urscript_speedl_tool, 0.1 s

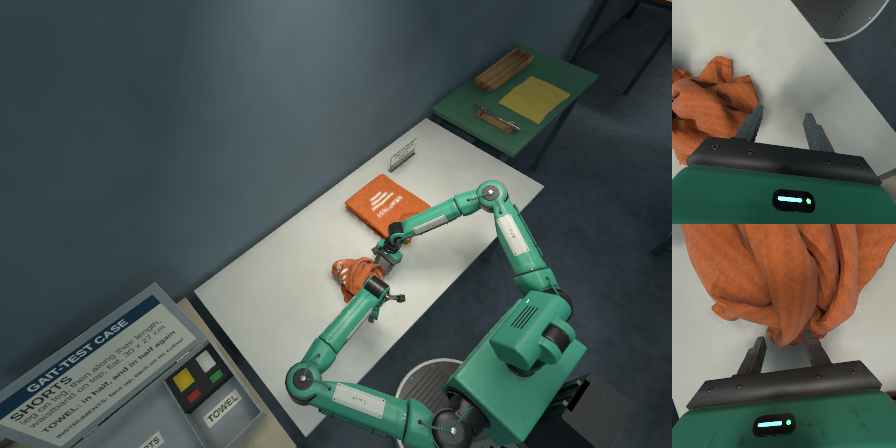R 142 1401 726, -25 94 -23, -67 1 74, 55. L 87 1326 499, -1 100 0, -25 0 -97, 60. Base. Camera 2240, -3 82 56, 100 4 0

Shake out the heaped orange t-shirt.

speedl(in_tool([0.000, 0.000, 0.000, 0.01, -0.04, 0.00]), a=5) # right
rq_move(162) # right
speedl(in_tool([0.000, 0.000, 0.000, 0.00, 0.00, 0.00]), a=5) # left
rq_move(116) # left
set_base([0.000, 0.000, 0.00])
